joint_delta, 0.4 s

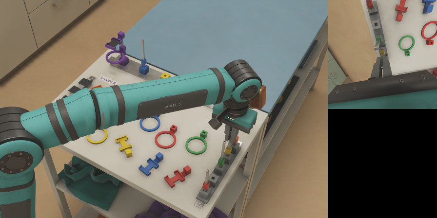R joints 15 7 91 0 82 -36, 708 -172 119, 0 0 -100, -36 93 0, 5. Camera 101 -671 1089, 40 54 -74, 80 -60 -1

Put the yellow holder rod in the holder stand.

R492498445502556508495
